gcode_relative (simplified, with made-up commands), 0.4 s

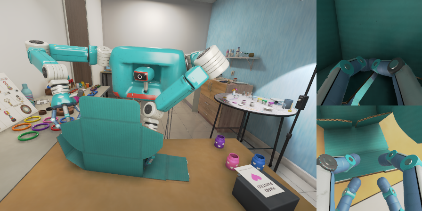R 454 -223 145, 24 35 -91, 67 -73 -10, 37, tips 0 -25 123, 25 0 123, 0 25 123, -26 0 124. L 454 83 16, 48 -6 -88, -62 -73 -29, 6, tips 0 6 122, 3 0 121, 0 -14 119, -11 0 117. Base. Camera 919 182 425, -94 -11 -32, -14 99 6

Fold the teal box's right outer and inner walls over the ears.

T1 G91 G1 X-2.2 Y79.6 Z14.3 A0.9 B9.0 C6.0 S37.1
T2 G91 G1 X0.0 Y0.0 Z0.0 A0.0 B0.0 C0.0 S0.0
